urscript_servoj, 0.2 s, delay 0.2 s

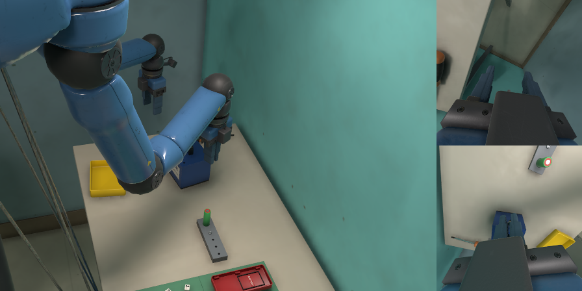R joints -22 16 89 0 -104 100, 499 -48 152, 0 0 -100, -98 -21 0, 8. L joints 16 25 58 0 -83 163, 561 350 59, 0 0 -100, 2 100 0, 55. Torso joints 808. Base. Camera -215 -873 1076, 52 58 -63, 79 -61 9
servoj([-0.3786, 0.2714, 1.5499, 0.0032, -1.8158, 1.7411]) # right
rq_move(233) # right
servoj([0.2721, 0.4404, 1.0043, 0.0004, -1.4427, 2.8513]) # left
rq_move(106) # left
set_torso([0.808])
set_base([0.000, 0.000, 0.0000])

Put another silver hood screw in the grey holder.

servoj([-0.2063, 0.0334, 1.7380, 0.0000, -1.7707, 1.9069]) # right
rq_move(255) # right
set_base([0.000, 0.000, 0.0003])
